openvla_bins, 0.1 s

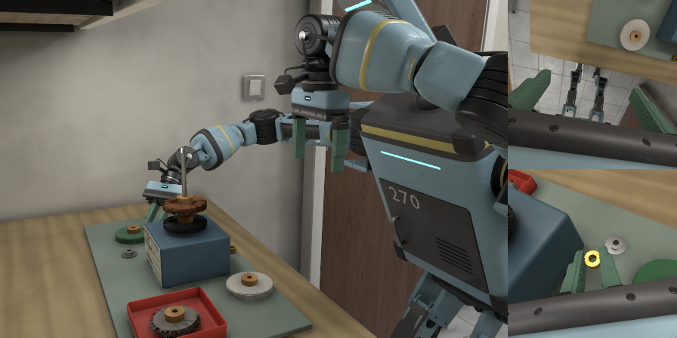R -258 146 1134, -30 80 -52, -93 -11 36, 19. L 112 -20 801, -1 97 25, -44 -23 87, 110. Base. Camera 507, 1 -97 -25

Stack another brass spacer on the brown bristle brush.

131 110 121 128 133 129 21 128 128 128 128 128 128 255 128 128 128
